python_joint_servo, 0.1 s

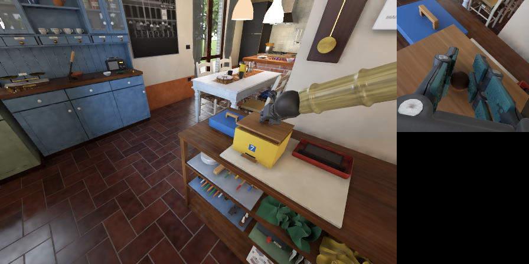R joints 142 24 39 113 62 36 96, 833 -51 210, 78 15 -61, 18 -98 0, 26. Torso joints 534. Base. Camera 133 30 542, 78 29 -55, 35 -94 0
arm.servo_j([2.485, 0.412, 0.678, 1.976, 1.074, 0.625, 1.681])
arm.gripper.move(0.026)
torso.move(0.534)
base.move(0.000, 0.000, 0.000)

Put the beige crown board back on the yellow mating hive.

arm.servo_j([2.464, 0.416, 0.680, 1.983, 1.036, 0.638, 1.708])
arm.gripper.move(0.012)
